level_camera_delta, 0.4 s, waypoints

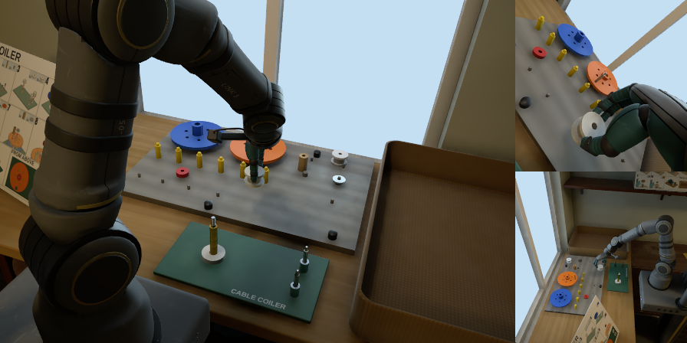R 17 485 718, -1 100 1, 8 -1 100, 33, tips 13 16 104, 20 61 106, 5 61 105. Base. Camera 613, 2 56 83, 100 -4 0

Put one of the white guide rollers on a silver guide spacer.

R589513368500510500485t501508499i499496499m500498500 B500500500
